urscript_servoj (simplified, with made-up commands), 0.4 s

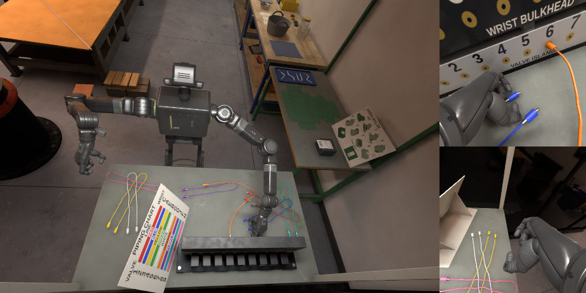R joints 142 93 -111 130 80 -84 73, 369 -365 1169, 17 31 -94, 87 -50 -1, 25, tips 16 19 106, 16 74 108, 6 44 74, -10 40 66, -21 39 60. L joints 56 60 -71 65 101 -34 0, 560 421 847, 2 -36 -93, -100 -6 0, 16, tips 17 -25 107, 17 -69 107, 7 -44 74, -10 -40 66, -21 -40 59. Torso joints 338. Base. Camera 819 49 2057, -56 14 -81, 3 99 15
right: servoj([2.4869, 1.6194, -1.9413, 2.2604, 1.4016, -1.4662, 1.2817])
right: rq_move(190)
right: set_thumb([0.016, 0.019, 0.106])
right: set_index([0.016, 0.074, 0.108])
right: set_middle([0.006, 0.044, 0.074])
right: set_ring([-0.010, 0.040, 0.066])
right: set_little([-0.021, 0.039, 0.060])
left: servoj([0.9712, 1.0533, -1.2412, 1.1430, 1.7696, -0.5894, 0.0040])
left: rq_move(212)
left: set_thumb([0.017, -0.025, 0.107])
left: set_index([0.017, -0.069, 0.107])
left: set_middle([0.007, -0.044, 0.074])
left: set_ring([-0.010, -0.040, 0.066])
left: set_little([-0.021, -0.040, 0.059])
set_torso([0.338])
set_base([0.000, 0.000, 0.0000])

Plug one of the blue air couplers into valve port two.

right: rq_move(188)
right: set_thumb([0.017, 0.019, 0.106])
right: set_index([0.016, 0.074, 0.107])
right: set_little([-0.022, 0.039, 0.059])
left: servoj([0.9698, 1.0516, -1.2404, 1.1402, 1.7702, -0.5884, 0.0020])
left: rq_move(233)
left: set_thumb([0.017, -0.030, 0.107])
left: set_index([0.018, -0.062, 0.108])
